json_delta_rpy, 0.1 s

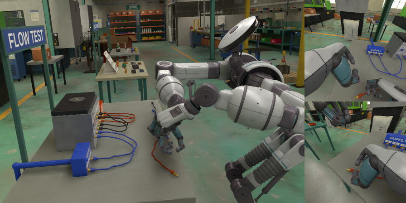R 519 448 80, -29 46 -84, 85 53 -1, 9, tips 24 37 133, 26 80 136, 8 54 93. L 569 546 222, 29 -48 -83, -85 -53 1, 9, tips 24 -37 133, 26 -80 135, 8 -54 93. Base. Camera 516 1609 667, 8 -96 -28, -100 -6 -5

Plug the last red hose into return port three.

{"right": {"position": {"x": 0.8, "y": 4.4, "z": -7.7}, "rotation": {"roll": 0.1, "pitch": -0.1, "yaw": 0.4}}}
